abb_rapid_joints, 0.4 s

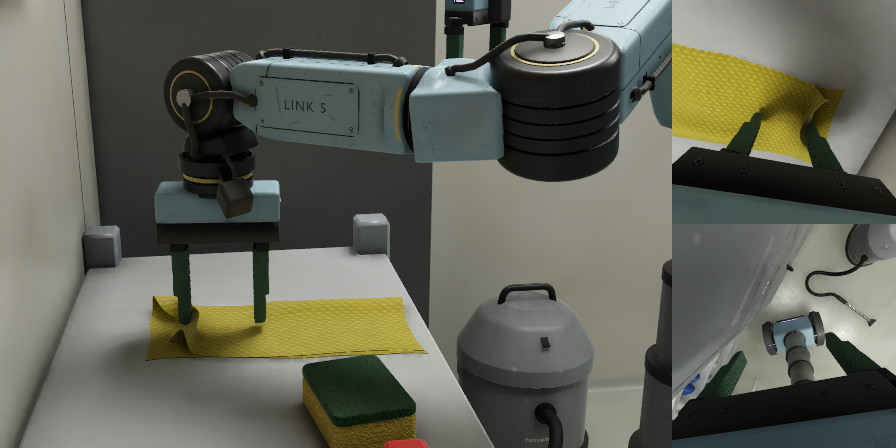R joints 87 13 -78 105 -89 102 -87, 356 12 1133, 0 0 -100, 0 -100 0, 110. L joints -32 70 34 92 73 -90 123, 283 623 983, 1 1 -100, 75 66 1, 60. Torso joints 391. Camera -294 1190 1314, 59 -76 -29, -79 -61 -1
T_ROB_R: MoveAbsJ [87.5,12.6,-78.1,105.5,-89.3,101.6,-87.3], vmax, fine, tool0;
T_ROB_R: g_MoveTo 110.0;
T_ROB_L: MoveAbsJ [-32.2,70.4,33.5,91.9,73.2,-89.6,122.5], vmax, fine, tool0;
T_ROB_L: g_MoveTo 60.0;
Set_torso [390.9];

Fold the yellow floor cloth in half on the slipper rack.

T_ROB_L: MoveAbsJ [-32.1,70.2,32.9,91.8,73.0,-89.2,122.5], vmax, fine, tool0;
